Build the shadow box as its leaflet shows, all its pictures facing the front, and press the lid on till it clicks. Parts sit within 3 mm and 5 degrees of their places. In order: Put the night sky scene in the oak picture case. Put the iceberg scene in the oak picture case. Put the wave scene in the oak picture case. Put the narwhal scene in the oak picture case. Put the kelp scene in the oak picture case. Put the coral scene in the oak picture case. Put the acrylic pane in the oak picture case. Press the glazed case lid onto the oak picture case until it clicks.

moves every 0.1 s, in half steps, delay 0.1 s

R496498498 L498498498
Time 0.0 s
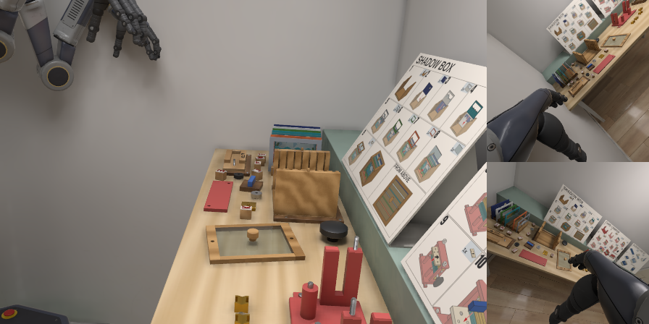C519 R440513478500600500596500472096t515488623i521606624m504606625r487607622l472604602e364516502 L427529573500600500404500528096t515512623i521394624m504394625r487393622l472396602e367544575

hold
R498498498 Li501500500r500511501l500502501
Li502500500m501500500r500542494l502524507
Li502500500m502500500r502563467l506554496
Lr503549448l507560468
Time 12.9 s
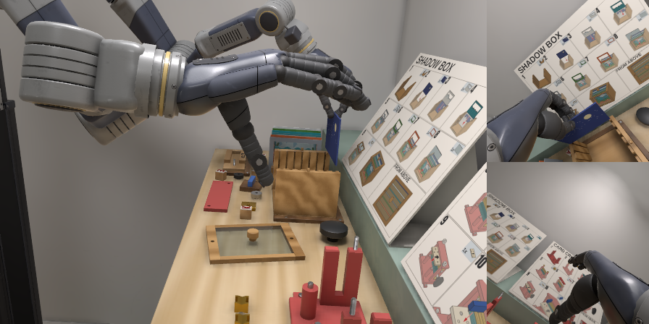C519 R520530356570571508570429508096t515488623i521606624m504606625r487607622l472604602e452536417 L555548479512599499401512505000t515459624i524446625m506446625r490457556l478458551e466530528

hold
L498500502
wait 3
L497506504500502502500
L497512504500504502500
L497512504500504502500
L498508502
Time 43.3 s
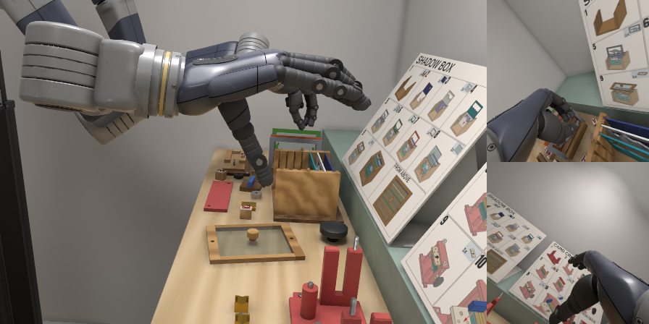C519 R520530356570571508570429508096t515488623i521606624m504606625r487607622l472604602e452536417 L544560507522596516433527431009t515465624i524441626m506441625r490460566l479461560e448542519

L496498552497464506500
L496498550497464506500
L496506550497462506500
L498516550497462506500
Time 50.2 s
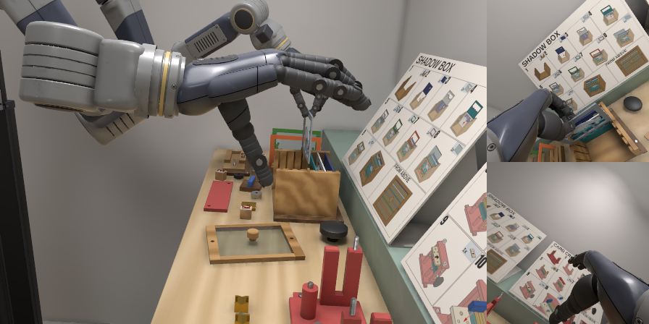C519 R520530356570571508570429508096t515488623i521606624m504606625r487607622l472604602e452536417 L541547480511599498401512505000t515461624i524447626m506448625r490457556l478459551e454539521

L498514500506502499500
L498512500
L498510500
L498510500
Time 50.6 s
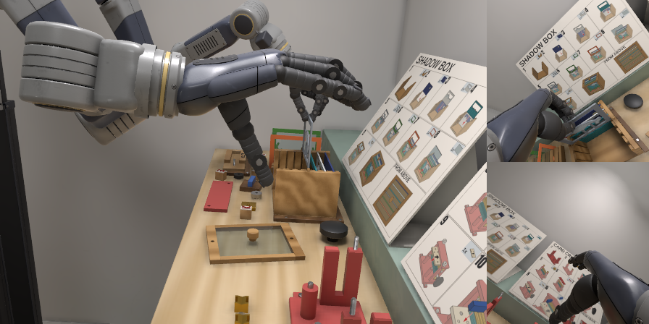C519 R520530356570571508570429508096t515488623i521606624m504606625r487607622l472604602e452536417 L542550479512599501401512506000t515461624i524447626m506448625r490457556l478459551e453539521

L498510502
hold
hold
hold
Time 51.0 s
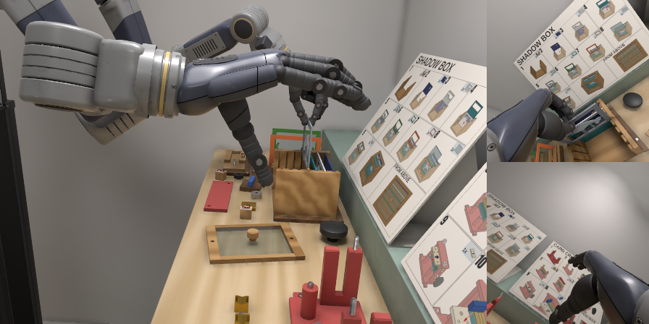C519 R520530356570571508570429508096t515488623i521606624m504606625r487607622l472604602e452536417 L542552479512599501401512506000t515461624i524448626m506448625r490457556l478459551e452540521

L498504500
L496512501
L496524501499500496500
L496536501499500492500
L496550501500500486500
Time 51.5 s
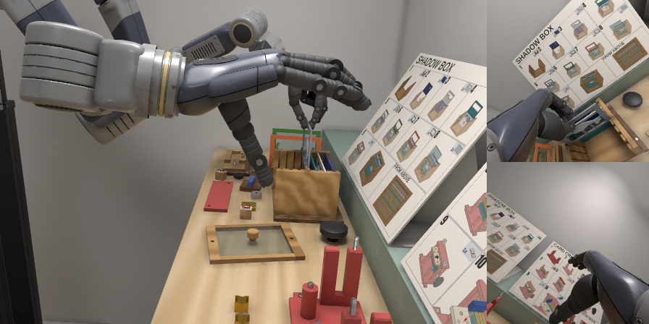C519 R520530356570571508570429508096t515488623i521606624m504606625r487607622l472604602e452536417 L541555479513599501401513506000t515461624i524448626m506448625r490457556l478459551e450541521

L495558503499500480500
L493558503497500477500
L494554501497500477500
L494544501499500484500
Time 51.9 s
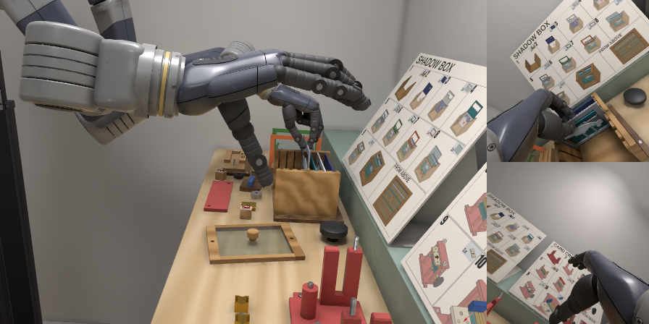C519 R520530356570571508570429508096t515488623i521606624m504606625r487607622l472604602e452536417 L541567480526597500404526506000t515461624i524447626m506447625r490457556l478459551e438545521

L496532501500500490500
L498520502
L498510500
L498504502
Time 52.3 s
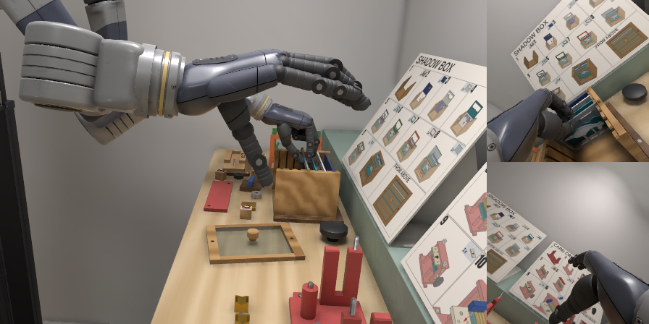C519 R520530356570571508570429508096t515488623i521606624m504606625r487607622l472604602e452536417 L541574479534594500406534506000t515461624i524447626m506447626r490457556l478459551e431547520

hold
hold
hold
L498498502499500494500t501494498i499503498m500503498
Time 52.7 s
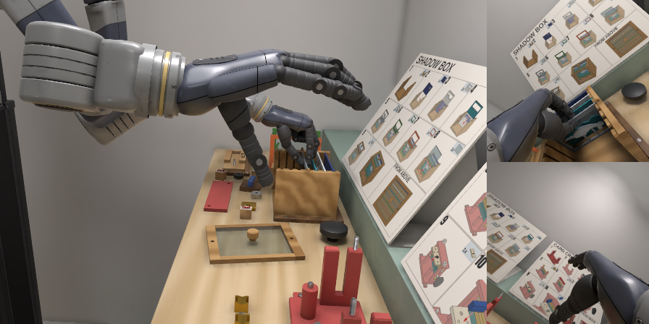C519 R520530356570571508570429508096t515488623i521606624m504606625r487607622l472604602e452536417 L541575480534594500406534506000t515461624i524447626m506447626r490457556l478459551e431547520

L496500501500500490500t500501500i500501500m500501500
L494500501499500492500t500502500i500499500m500499500
L496498499t500503500i500498500m500497500
L498494500t500503500i500496500m500496500
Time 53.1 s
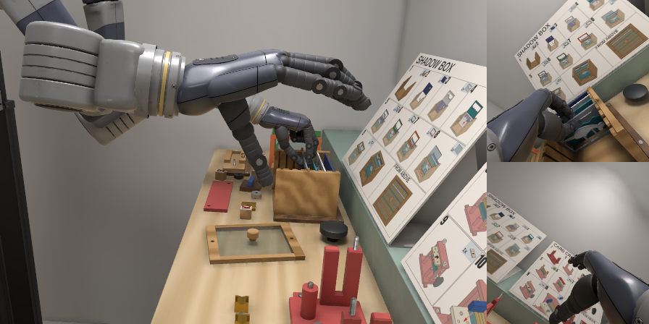C519 R520530356570571508570429508096t515488623i521606624m504606625r487607622l472604602e452536417 L541575480539592499408539506002t515463624i524445626m506445626r490457556l478459551e428547520

L498486502t500503500m500497500
L498472502t500501500i500496500m500497500r500501502l500501501
L498460502500498500500t500502500i500497499m500497499r500503503
L499452506500492500500r500503504l501502505
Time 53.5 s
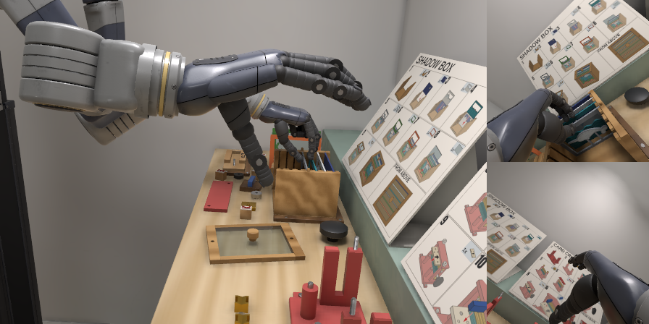C519 R520530356570571508570429508096t515488623i521606624m504606625r487607622l472604602e452536417 L541571479539592499408539506009t515465624i524441626m506441626r490458557l478459552e428547520

L500452514498484502500r500501506l501501504
L500458526497476504500
L502468539495470505500r500499503l500500502
L504482551495466505500r500500502
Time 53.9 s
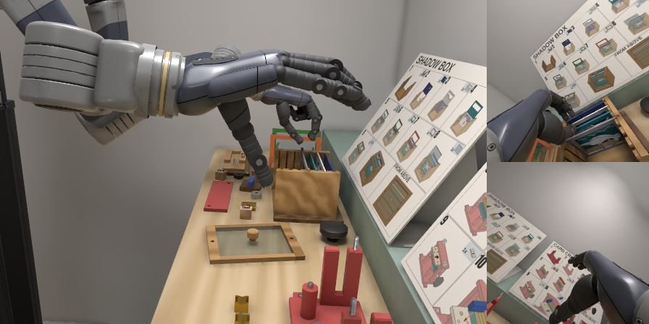C519 R520530356570571508570429508096t515488623i521606624m504606625r487607622l472604602e452536417 L541562484537593503407537492012t514467624i524440625m506439625r490460563l478461556e432547520

L504494563495464505500r500500502l500500502e519494505
L503498569495464505500r500500502
L503500569495466505500l501500502
L503500569495466507500
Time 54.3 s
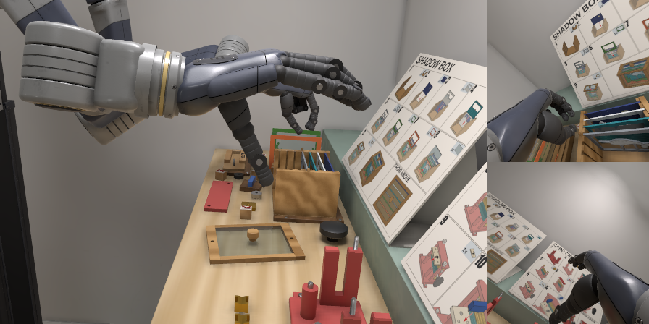C519 R520530356570571508570429508096t515488623i521606624m504606625r487607622l472604602e452536417 L542560498531595508412532466012t515467624i524440625m506439625r490460566l478461558e436546520

L503498569495466507500
L504498567495466505500
L506498568495466505500
L505498570497464506500
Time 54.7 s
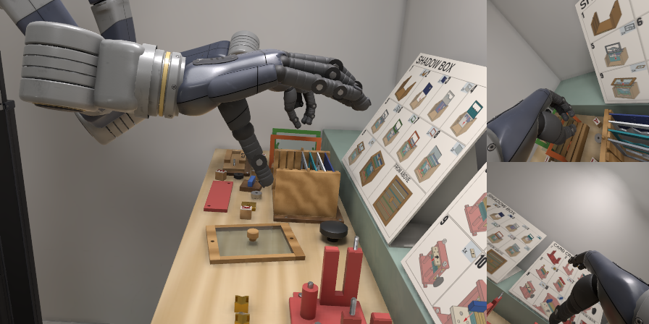C519 R520530356570571508570429508096t515488623i521606624m504606625r487607622l472604602e452536417 L543560513524596511422526443012t515467624i524440625m506439625r490460566l479461559e440545521

L505498572497464506500
L503498569495466505500
L503498569495466505500
L503498569495466505500
